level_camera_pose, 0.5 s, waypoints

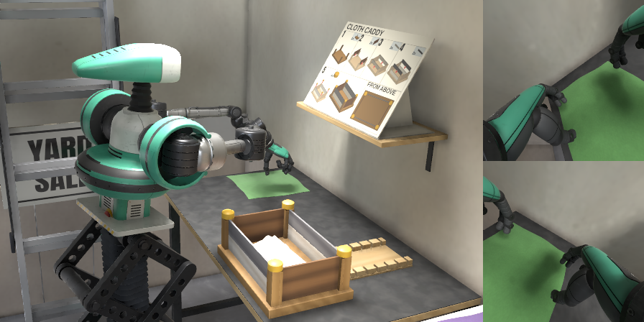R 147 773 2057, -3 99 11, 94 -1 33, 57, tips 15 11 124, 24 83 125, 6 83 125, -10 40 66, -21 39 60. L 87 776 2214, 3 99 -10, -94 0 -33, 58, tips 15 -10 124, 24 -83 126, 6 -83 125, -10 -40 66, -22 -39 59. Base. Camera 1660, 1 34 94, 100 -2 0
R537693764497599511594499533057t500500500i500500500m500500500r500500500l500500500 L522694803503599490406500467058t500500500i500500500m500500500r500500500l500500500 B500500500

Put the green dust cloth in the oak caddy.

R537711766498599511594498534058 L523711804504599490406500466058
